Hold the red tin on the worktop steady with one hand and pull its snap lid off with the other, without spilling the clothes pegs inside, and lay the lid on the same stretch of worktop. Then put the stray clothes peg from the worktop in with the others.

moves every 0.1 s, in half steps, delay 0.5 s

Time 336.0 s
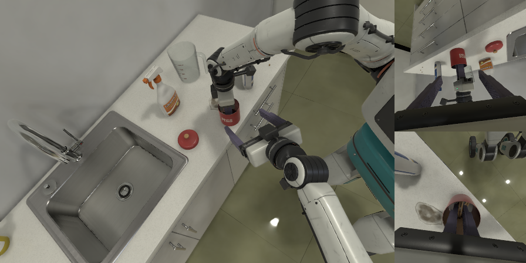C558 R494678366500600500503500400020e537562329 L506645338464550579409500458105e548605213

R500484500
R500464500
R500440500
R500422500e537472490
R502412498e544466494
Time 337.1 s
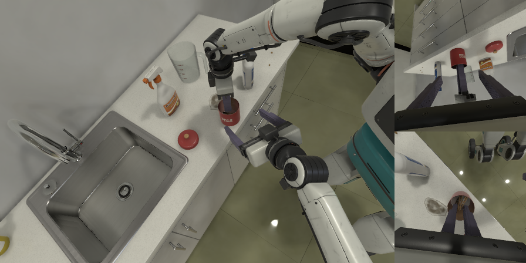C558 R494658366500600500504500400019e548553326 L506645338464550579409500458105e548605213

hold
hold
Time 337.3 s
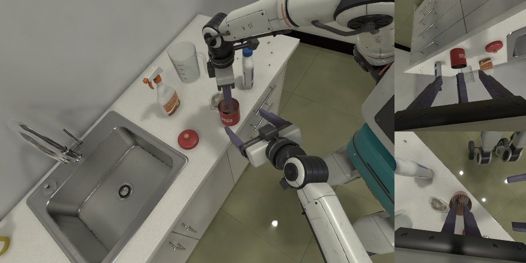C558 R496649366500600500504500400019e554550327 L506645338464550579409500458105e548605213

hold
hold
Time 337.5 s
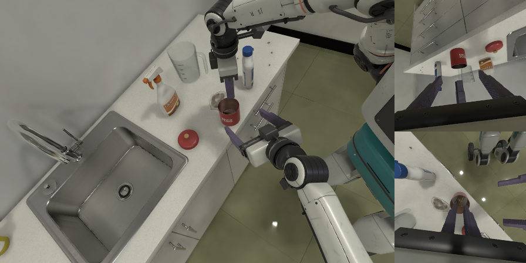C558 R498643366499600500504500400022e557548327 L506645338464550579409500458105e548605213

hold
hold
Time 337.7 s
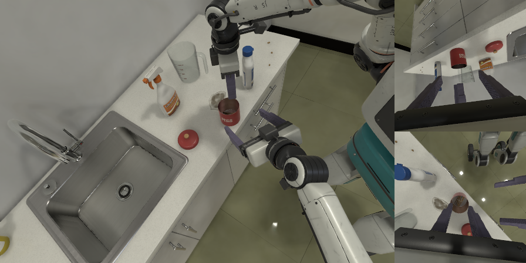C558 R499642366500600500504500400051e558547328 L506645338464550579409500458105e548605213

hold
hold
